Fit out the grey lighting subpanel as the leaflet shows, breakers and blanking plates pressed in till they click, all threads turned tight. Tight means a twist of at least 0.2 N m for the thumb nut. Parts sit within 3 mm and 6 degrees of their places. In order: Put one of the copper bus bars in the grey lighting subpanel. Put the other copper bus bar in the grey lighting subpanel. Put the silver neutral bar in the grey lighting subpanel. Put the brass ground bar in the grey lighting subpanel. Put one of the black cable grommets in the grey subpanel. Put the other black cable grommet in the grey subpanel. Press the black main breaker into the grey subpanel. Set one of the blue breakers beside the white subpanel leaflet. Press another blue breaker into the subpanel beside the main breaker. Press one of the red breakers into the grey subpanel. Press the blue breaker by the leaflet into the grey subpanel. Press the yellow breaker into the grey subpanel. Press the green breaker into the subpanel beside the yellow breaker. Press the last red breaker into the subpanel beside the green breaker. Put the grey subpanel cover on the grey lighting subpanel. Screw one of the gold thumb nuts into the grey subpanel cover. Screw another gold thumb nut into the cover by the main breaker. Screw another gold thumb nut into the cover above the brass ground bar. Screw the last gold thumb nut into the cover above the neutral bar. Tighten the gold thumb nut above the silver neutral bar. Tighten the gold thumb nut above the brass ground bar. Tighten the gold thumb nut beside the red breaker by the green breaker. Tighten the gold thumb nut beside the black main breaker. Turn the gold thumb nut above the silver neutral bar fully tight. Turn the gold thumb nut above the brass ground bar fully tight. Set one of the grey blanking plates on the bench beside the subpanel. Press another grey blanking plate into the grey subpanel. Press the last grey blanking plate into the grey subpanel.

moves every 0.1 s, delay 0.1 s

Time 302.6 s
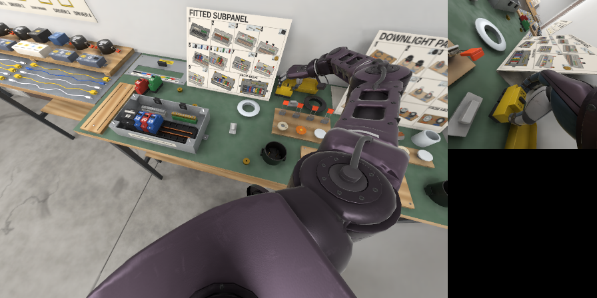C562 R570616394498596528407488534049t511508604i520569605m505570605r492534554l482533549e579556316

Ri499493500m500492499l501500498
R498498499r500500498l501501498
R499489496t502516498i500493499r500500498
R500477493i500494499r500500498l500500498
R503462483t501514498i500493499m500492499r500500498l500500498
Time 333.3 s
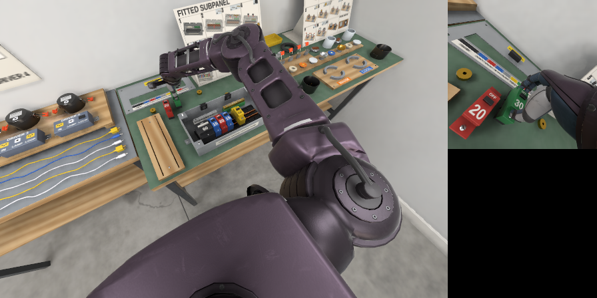C562 R443613382500600500458500591040t512513604i520565605m506566605r492534552l482533547e511543332

R527455490
R544468485500499500500r500500498l500501498e551469502
R557481481500498499500
R562488479
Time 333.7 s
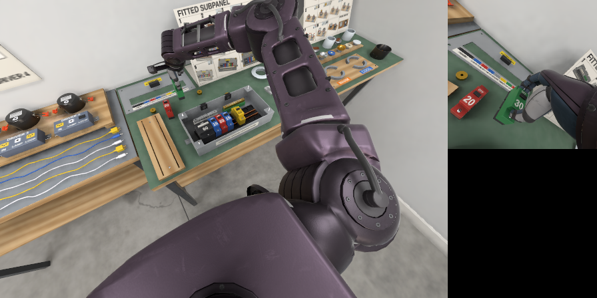C562 R455598378500600501457499590040t512513604i520565605m506565605r492534550l482534545e530532333

R563491479499498500500t501514498r500501498l500501499
R563492479499498500500e571504486
R563492479e570508480
R563491479499498499500
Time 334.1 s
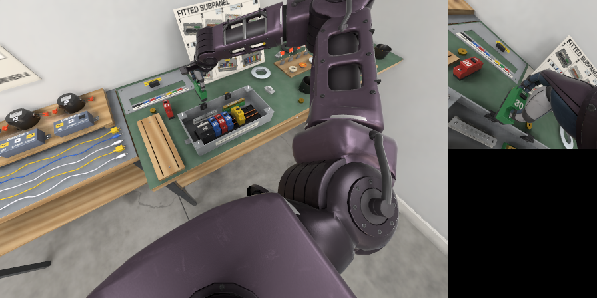C562 R480595370499600501454499589040t512513604i520565605m506565605r492534548l482535543e557532328

R563492478
R563492478500498499500r500501500
R559498480500498500500
R554508482499498500500
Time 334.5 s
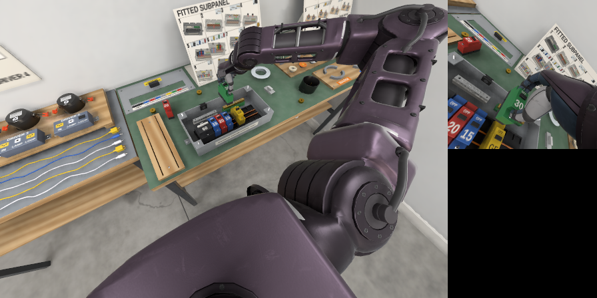C562 R505591362500600501452499588040t512513604i520565605m506565605r492535547l482535543e581539313

R540521486
R521533492499499499500
R506536497
R499529500500500499500
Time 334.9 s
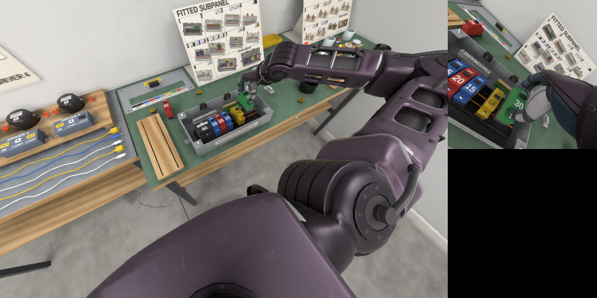C562 R519601357500600500451500587040t512513604i520565605m506565605r492535547l482535543e589546306

R499517500
hold
hold
R499499499
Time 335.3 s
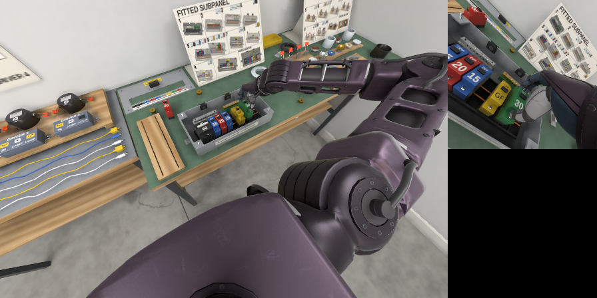C562 R519607357500600500451500587040t512513604i520565605m506565605r492535547l482535543e588546306

hold
hold
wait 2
R496502498501500499500
R493505497501501499500
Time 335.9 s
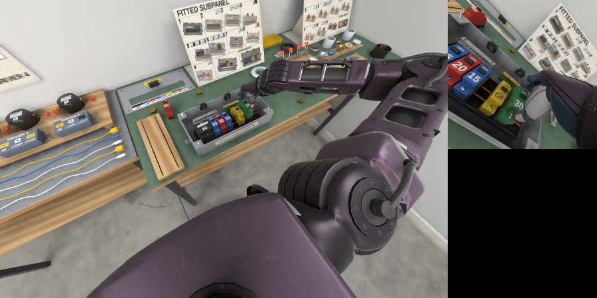C562 R519607357500600500451500587040t512513604i520565605m506565605r492535547l482535543e588546307

R494507498
R497507499
R499507499
R500506499
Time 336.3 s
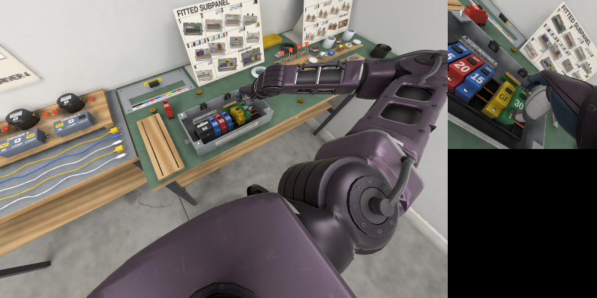C562 R517610357501600501452500588040t512513604i520565605m506565605r492535547l482535543e587546309

hold
R499501499
hold
hold
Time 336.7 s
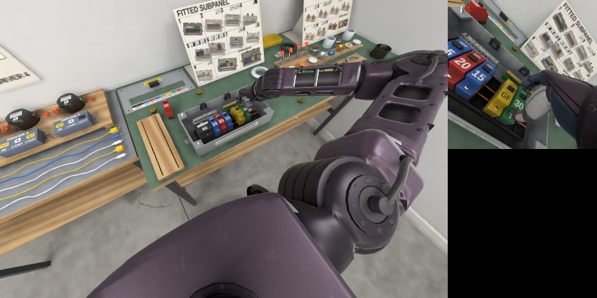C562 R517612357501600501452500588040t512513604i520565605m506565605r492535547l482535543e586546309

hold
R499502499t503521496i498490499m499491497
R499505499t503524494i498488498m499489496r500501499
R499506500t503525494i498487498m500488497
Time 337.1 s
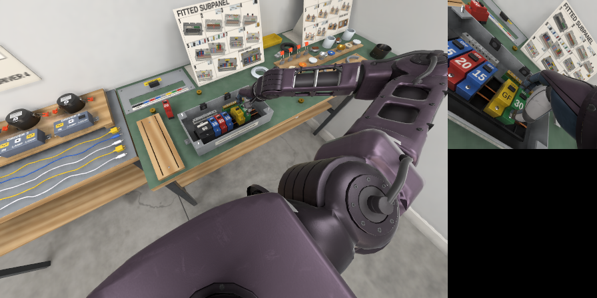C562 R517613357501600501451500587039t512513604i519565605m505565605r492536547l482535543e586546309

R500506500t503526494m500488497
R500508500i499487498
R500509500
R500509500
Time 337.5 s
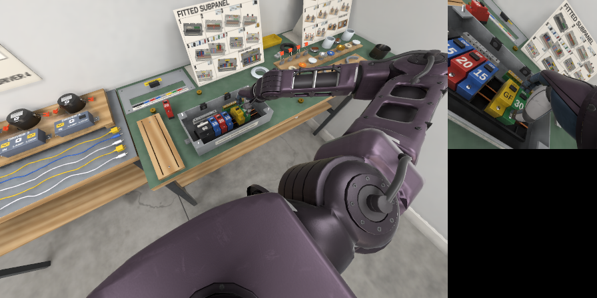C562 R517613358501600501451499587039t512513604i519564605m505565605r492536547l482535543e586546310

hold
R500505500
R500501500
R500498500
R499496499
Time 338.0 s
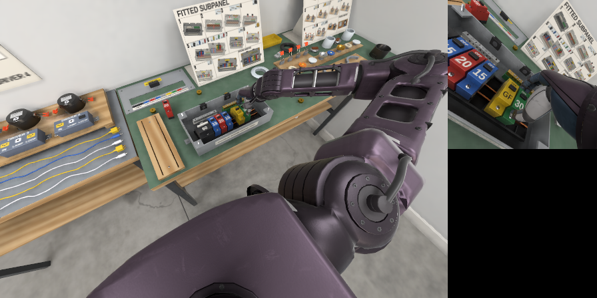C562 R517613357501600500452500587039t512513605i520564605m505565605r492536547l482535543e586546309

R499496499
hold
Rt502525493
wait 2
Rt501513498i500493499m500494499
Rt500500501i500500501m500499500
Rt500498500i500502500m500502500
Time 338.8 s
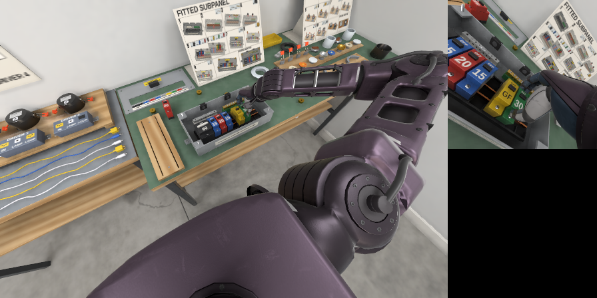C562 R517612357501600501452500587040t512513605i520565606m506565605r492536547l482535543e586546309

Rt500496500i500504500m500504500
Rt500491499i500511499m500511499r500500501l500500501
Rt500491499i500508499m500509499r500497503l500499503
Rt500494500m500505500r500499504
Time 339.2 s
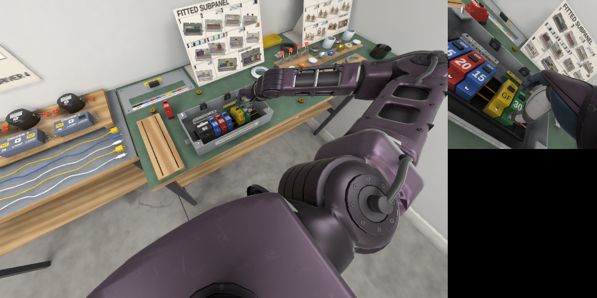C562 R517612357501600501452500587053t512507605i520572606m506572605r492536547l482535544e587546309

Rt500499500i500501500r500497504l501498504
Rr500500505l500500503
hold
R499495499l500500501
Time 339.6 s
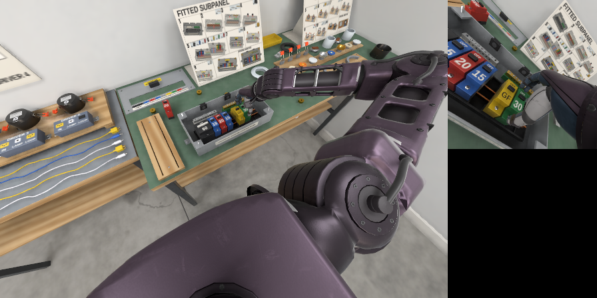C562 R517612357501600501452500588059t512503604i520575605m506575605r492534553l482533548e587546309

R498484499r500500502l501499502
R487479501
R468482503500501500500
R451490506500502499500
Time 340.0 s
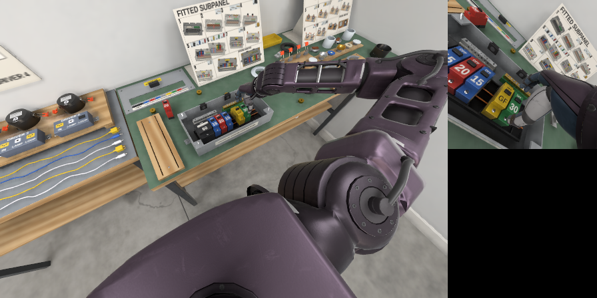C562 R514606357501600501452500588059t512503604i520575605m506575605r492534555l482533550e583544312

R442496507500503500500
R439498507500503500500
R440499506500504501500
R439499506
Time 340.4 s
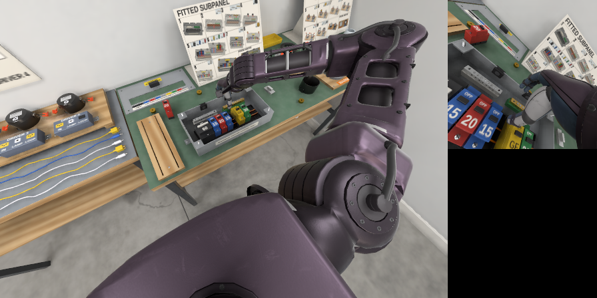C562 R492604360501600500455500589059t512503604i520575605m506575605r492534555l482533550e562539327

R439499506500503500500
R439498506500503500500
R440499506501503501500
R440499506501503501500
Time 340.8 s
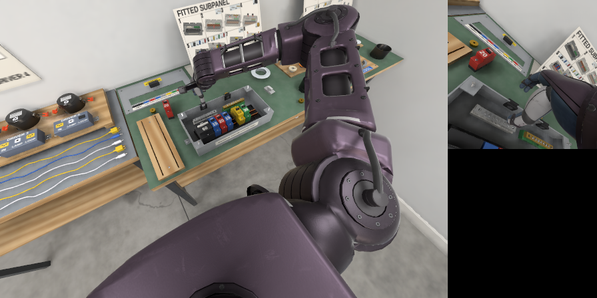C562 R468604363501600499459501591059t512503604i520575605m506575605r492534555l482533550e538539334

R441499506501503501500e440504502
R442499506500503501500e441503497
R445500506501503501500
R459504504501502500500
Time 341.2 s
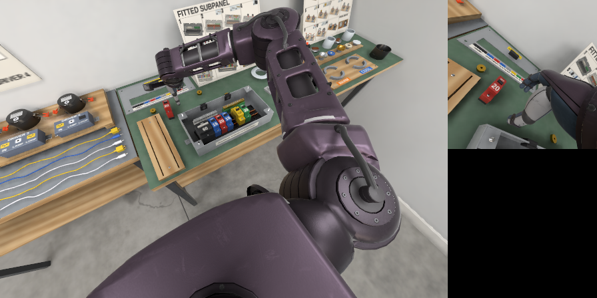C562 R444604366500600499463501593059t512503604i520575605m506575605r492534555l482533550e515541333

R479509502
R495510501
R501505500
hold
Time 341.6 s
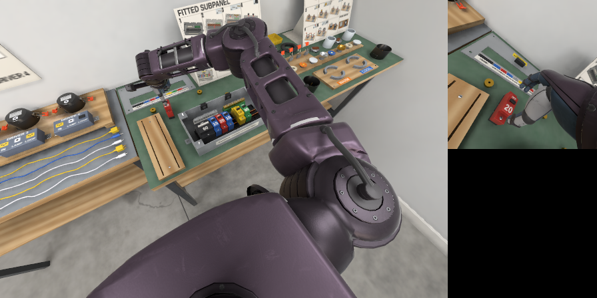C562 R436607368500600500465501594059t512503604i520575605m506575605r492534555l482533550e509544332

hold
R499500499
hold
hold
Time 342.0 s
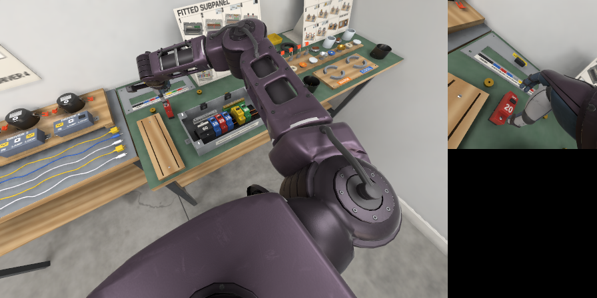C562 R436608368500600500465500594059t512503604i520575605m506575605r492534555l482533550e509544332

hold
R500510499
R500521499
R500525499
R499519499
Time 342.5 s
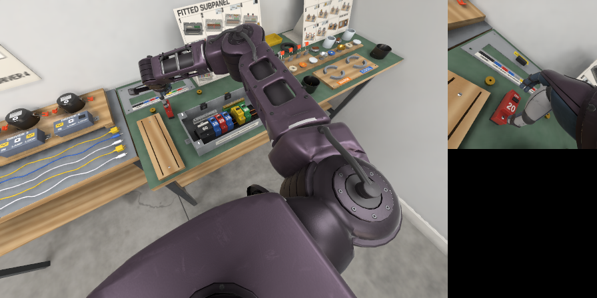C562 R436613368500600500464500593059t512503604i520575605m506575605r492534555l482533550e508548332

R499510499
hold
R500500499
hold
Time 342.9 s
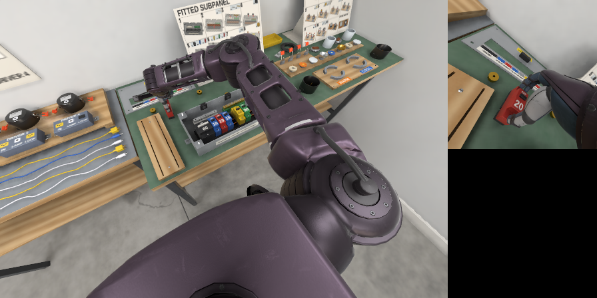C562 R436617368500600500465500593059t512504604i520575605m506574605r492534555l482533550e507550332

hold
Rt501512500i500488500m500488500
hold
Rt500511500i500489500m500488500
Rt500501500i500501500m500500499
Rt500506499i500500499m500500499r500500499l500500499
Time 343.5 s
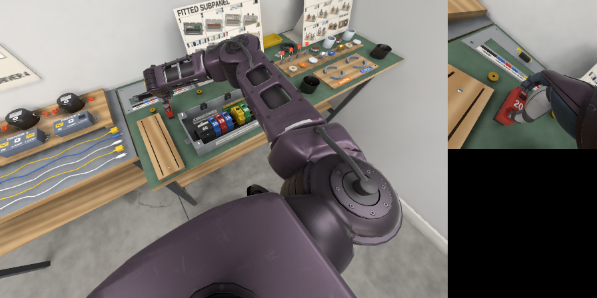C562 R436617368500600500465500594042t513511605i520566606m506566605r492534555l482533550e507550332

Rt501512498i499497499m499498499r500500497l500500498
Ri499495499m499495499
Rt501513498i499491499m500492499l501500498
R500494499r500500498l501500498
R500483499r500500498e502487501
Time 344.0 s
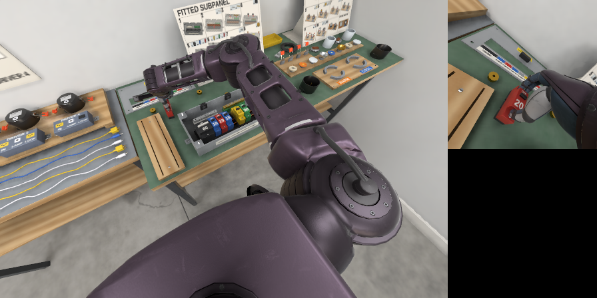C562 R436617368500600500465500594040t513513604i520566605m505566605r492534553l483533548e508550332

R503468498r500500498l500500498e508478502
R510456497t500513498r500500498l500500498e517471503
R526456497500499500500
R544468496500498500500i500493499r500500498l500501498
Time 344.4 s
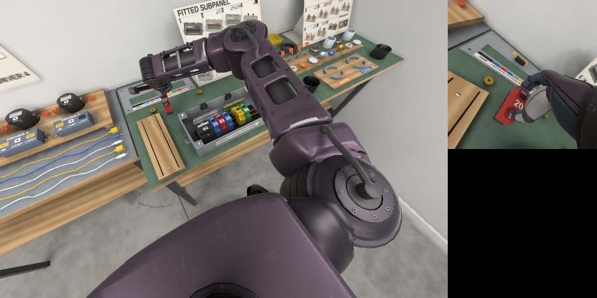C562 R439604368500600500464500593040t513513604i520565605m506565605r492534550l483533545e515540333

R557481495500497500500
R563489494499497500500
R564491494499497499500m499493498r499501499l500501499e565492495
R564492494500497499500e566493489
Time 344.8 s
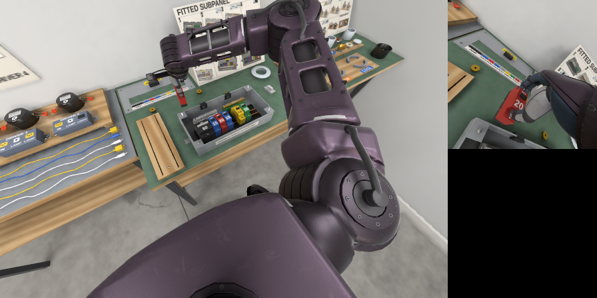C562 R461596366499600500461500592040t512513604i520565605m506565605r492534549l482534544e539535333

R563492494500496499500
R564493494499496500500
R564492494499497500500t501514498r500501499l500501499
R564492494500497499500
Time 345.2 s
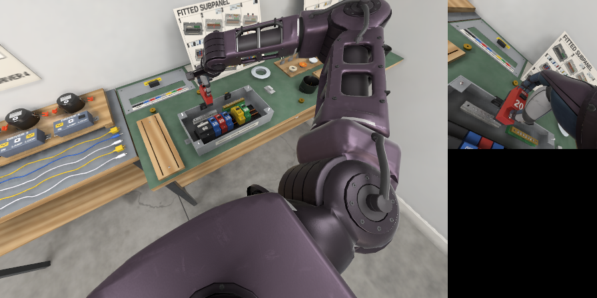C562 R487594364500600500456500590040t512513604i520565605m505565605r491534548l482534543e565537325

R563492494500497499500
R564492495500497499500
R559499495499497500500
R553510495499497500500
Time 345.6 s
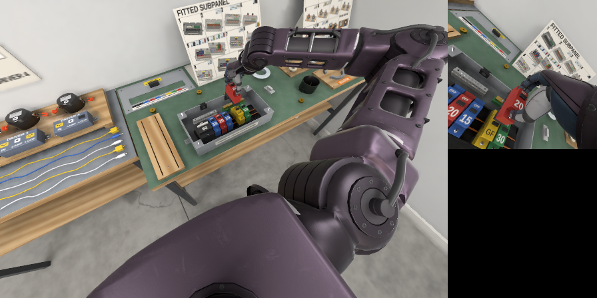C562 R512591362500600501453499588040t512513604i520565605m505565605r492535547l482535542e586543309

R537524496
R518534498500499499500
R504534500
R500526500
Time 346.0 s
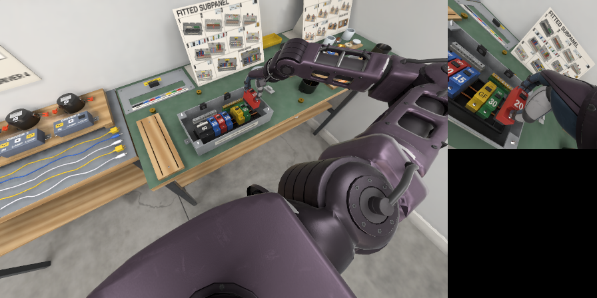C562 R525601361500600500450500587040t512513604i520565605m505565605r492535547l482535542e591548303

R499515499
R499506499
R499501499
hold
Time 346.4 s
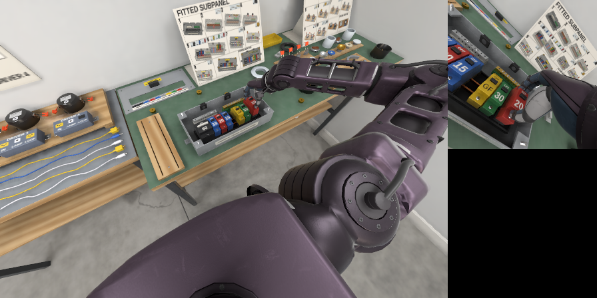C562 R525607361500600500451500587040t512513604i520565605m505565605r492535547l482535542e591548303

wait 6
R499499500
hold
hold
hold
R496503498
R494506497501500500500
R495508498
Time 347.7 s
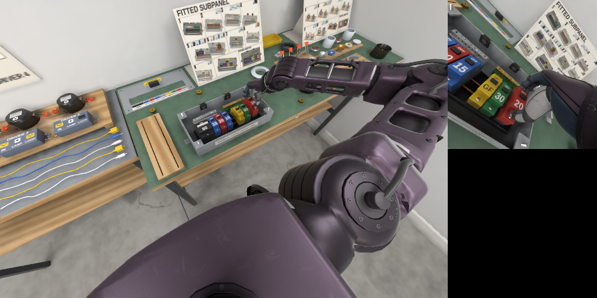C562 R524608361500600500451500587040t512513604i520565605m505565605r492535547l482535542e590548304

R497507499
R499507499
R500506499
hold
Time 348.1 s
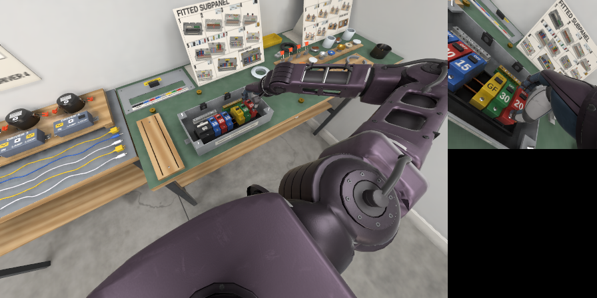C562 R523611361500600501451499587040t512512604i520564605m505564605r492535547l482535542e590548305

hold
Rt502514498i498493499r500501500
hold
hold
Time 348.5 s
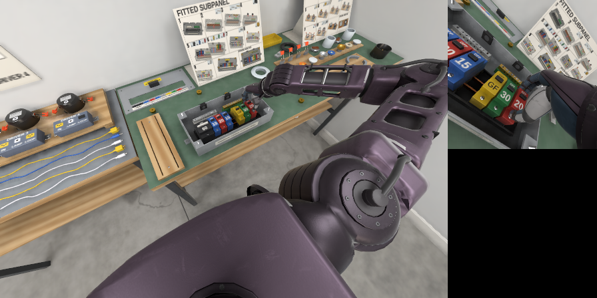C562 R524611360500600501451499587040t513512604i519565605m505564605r492536547l482535542e590548305

R499502500t502521496i499490499m500490497
R499505500t502524495i499488499m500489497
R499506499t502526494i499488498m500488496
R499506499500501499500
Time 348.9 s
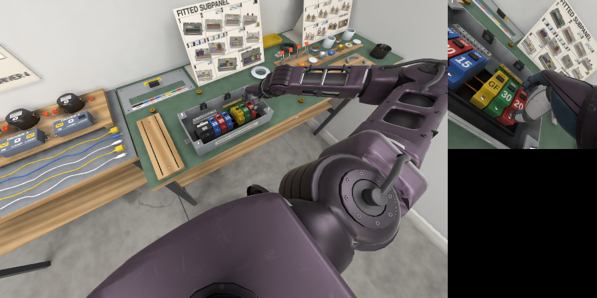C562 R523612361500600501450499587039t513513604i519564605m505564605r492536547l482535542e589548306

R500508500i500488498
R500509500
hold
hold
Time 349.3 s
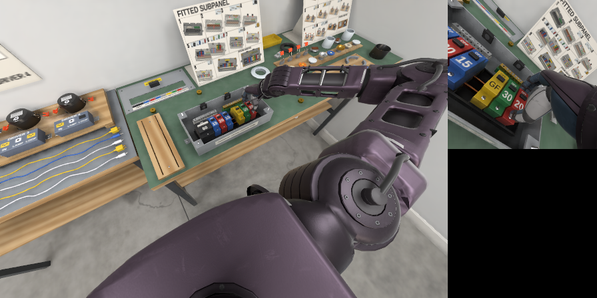C562 R523613361500600501451499587039t512513604i519564605m505564604r492536547l482535542e589548307

R500505500
R500501500
R499498500
R499496499
R499495499
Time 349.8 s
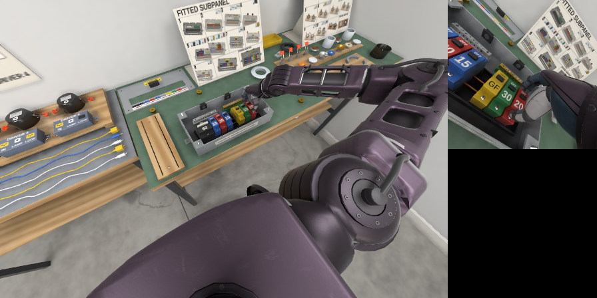C562 R523612360501600500451500587039t512513605i520564605m505564604r492536547l482535542e589548306

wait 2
Rt501520496i499491498m500491498
R499497499t500507499i500497499m500497499
Rt500499500i500501500m500501500
Rt500497500i500503500m500503500
